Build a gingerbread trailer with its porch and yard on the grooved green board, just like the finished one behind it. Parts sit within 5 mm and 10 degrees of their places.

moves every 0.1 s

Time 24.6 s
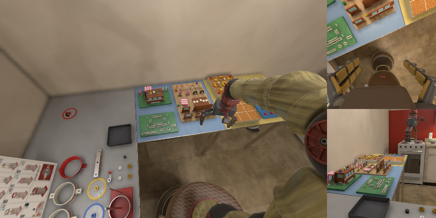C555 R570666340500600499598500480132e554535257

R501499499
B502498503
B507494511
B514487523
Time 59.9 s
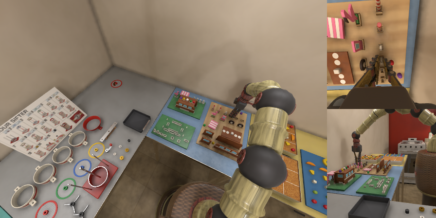C555 R635724395499600499545502589009e595594319

hold
hold
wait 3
R499490499
R497480499
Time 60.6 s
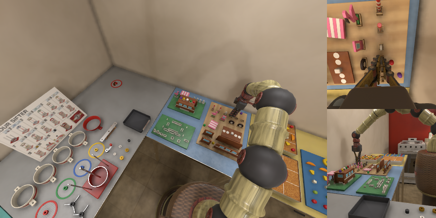C555 R635722395499600499545502589006e594593318

R491467497
R481461494
R467461491
R455469487500499500500
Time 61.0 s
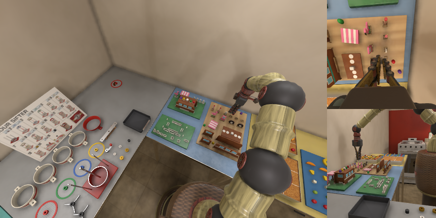C555 R625708392499600499545501589006e589582314

R448477485
R446482485
R445487484
R445490484
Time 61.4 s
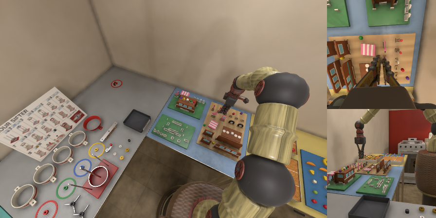C555 R607702387500600500544500590006e577569308

R445492484
R445493484
R445495483
R445496483500499500500
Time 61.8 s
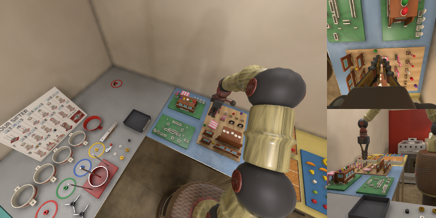C555 R584699381500600500544501590006e566561303

R445497484
R444499483
R445500484
R445501483
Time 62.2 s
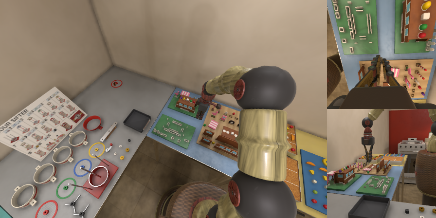C555 R559699374501600500543500590006e555557299

R446501484
R446502483
R446503484499499501500
R446505483
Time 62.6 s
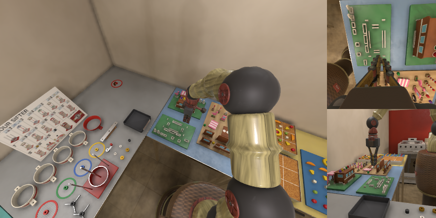C555 R536701367501600499543500590006e544555296

R446506484
R446507484
R446508484
R447511484
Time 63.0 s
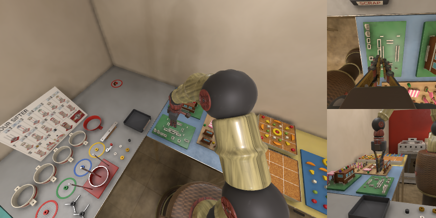C555 R514705360501600499543500590006e534556294

R449514485
R454518486500499501500
R467523490
R480525494
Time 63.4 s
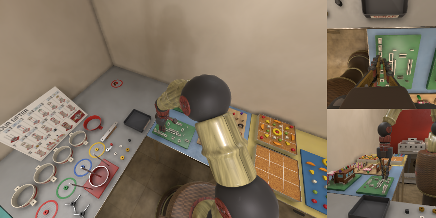C555 R498713356501600499542500591006e524560296

R492521497
R499514499
R501506499
hold
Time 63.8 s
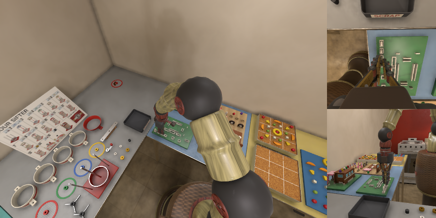C555 R496719355500600499542501591006e521565299

hold
hold
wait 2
R502499499
R503499499
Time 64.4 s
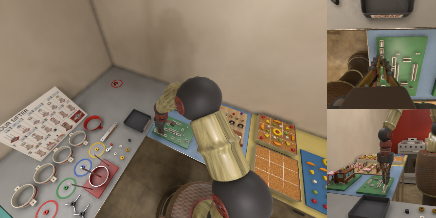C555 R496719355500600499542501591006e521565299

hold
hold
R501498499
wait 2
R501499499
R500500499
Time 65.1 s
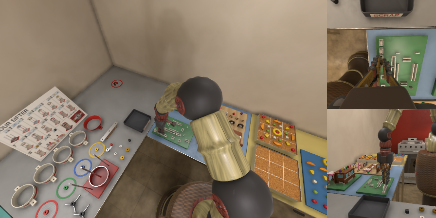C555 R497720355500600499542501591006e521565299

R500502499
R500504499
R501505499
R501504499
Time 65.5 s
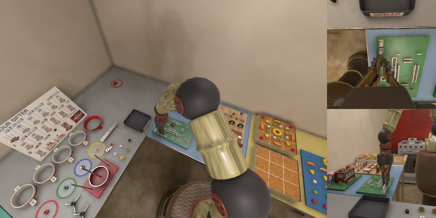C555 R497722355500600499542501591006e521566300

R501504499
R501503499
hold
hold
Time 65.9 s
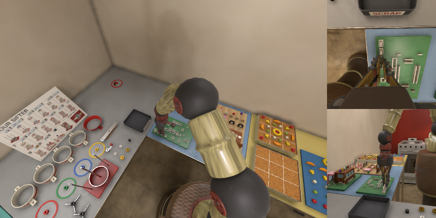C555 R497723356500600499542501591006e520567301

R501499499500500500510
hold
Re496499506
hold
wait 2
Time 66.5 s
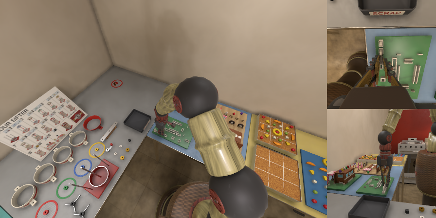C555 R497723355500600499542501591016e520567302

hold
hold
hold
hold
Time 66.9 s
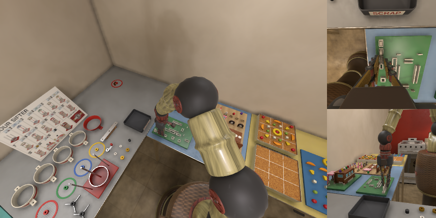C555 R497723355500600499542501591016e520567302

R500490499500500500504
R501480499
R505467500
R513461502
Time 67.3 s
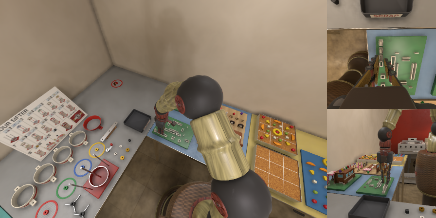C555 R498717355500600499542501591016e522563298

R527463508
R541470513500501500500
R551479517
R554485517
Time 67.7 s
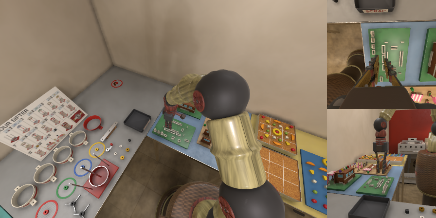C555 R512704361500600499543501590016e532556295

R555489517
R555490517
R555492518
R556494518
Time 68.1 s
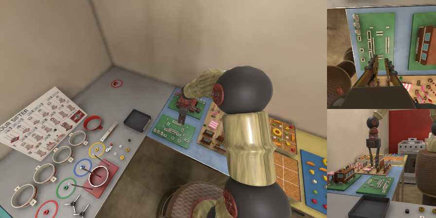C555 R534701368499600499543501590020e542555296

R556496518
R556497518501501500500
R556498518
R556499518
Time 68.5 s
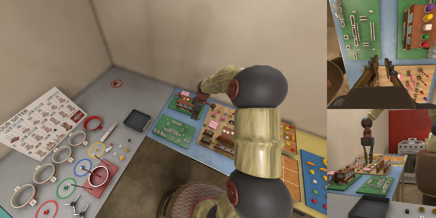C555 R556700376498600499544501590020e553558300

R555500517500500499500
R555501518
R556502518
R556503518
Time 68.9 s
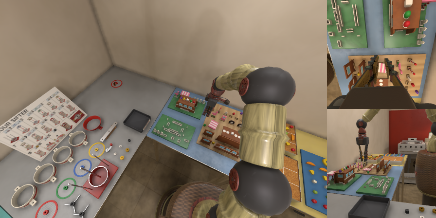C555 R579701384499600499543502590020e564563306

R556504517
R555505517
R555507517501501499500
R554508518
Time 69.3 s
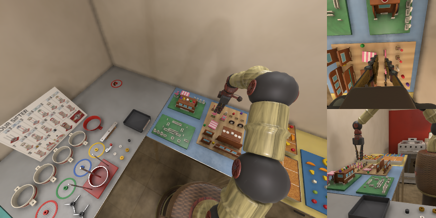C555 R598703391499600499544502590020e575572311

R553512517
R551514517
R541518513
R530520509
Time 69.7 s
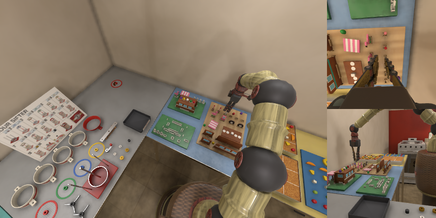C555 R621710399498600499544502590020e586584317

R515518504
R504513501
R499505500
hold
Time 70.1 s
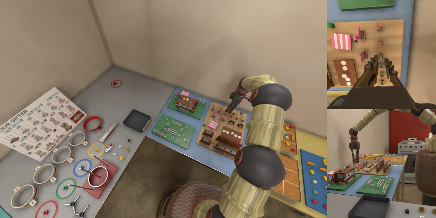C555 R625716400499600499544501590020e589589319

hold
hold
hold
R498498499
R497498499
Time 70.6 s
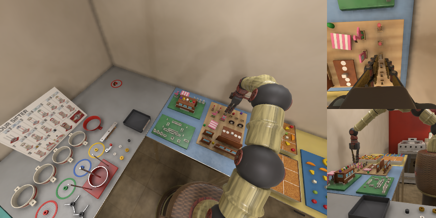C555 R625716400499600499544501590020e588589319

hold
hold
hold
R499506499
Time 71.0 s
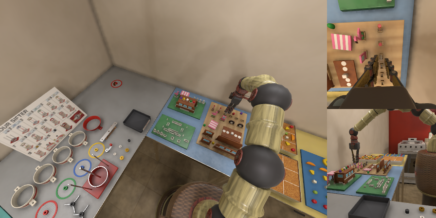C555 R625716400499600500544501590020e588589319

R499514498
R498519498
R499516499
R499509499500501500500
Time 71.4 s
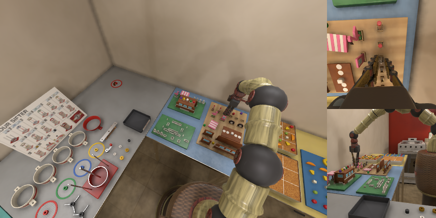C555 R625724400499600499544501590020e589593321

hold
hold
R499498499500500500487
hold
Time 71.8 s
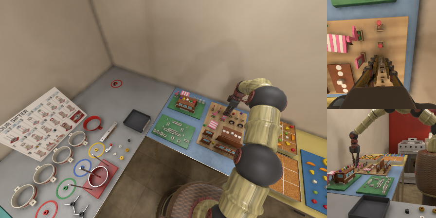C555 R625724400499600499545501589020e589594322

hold
hold
hold
hold
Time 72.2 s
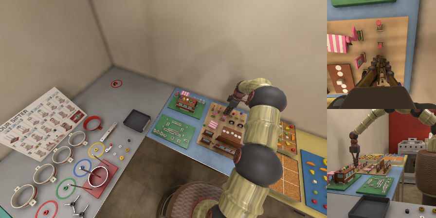C555 R625724400499600499545501589006e589594322

hold
hold
R500489499
R499479498
R495465497
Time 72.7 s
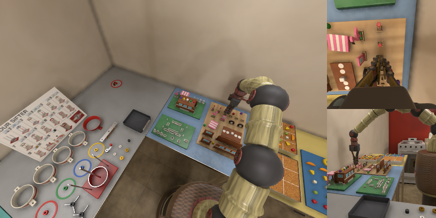C555 R624719400499600499545501589006e589592320

R488458494
R474457491
R460464484500499500500
R451474480
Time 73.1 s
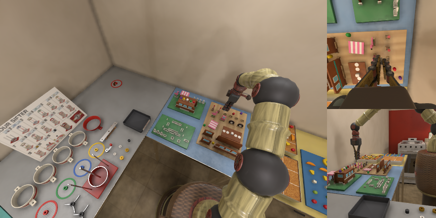C555 R615705396499600500545501589006e582578314

R448480480
R446487479
R446490480
R446493478
